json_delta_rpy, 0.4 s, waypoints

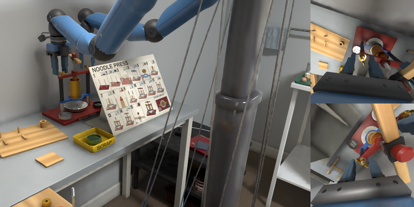R 628 8 221, 0 0 -100, 62 79 0, 40. L 630 157 222, 0 0 -100, 9 -100 0, 40. Base. Camera -467 909 595, 56 -74 -37, -78 -62 6

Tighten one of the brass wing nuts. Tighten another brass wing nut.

{"right": {"position": {"x": 0.0, "y": 0.1, "z": 0.3}, "grip": 0.00}, "left": {"position": {"x": -0.1, "y": 0.0, "z": 0.1}}, "base": {"forward": -0.1, "left": 0.0, "turn_left": 0.0}}
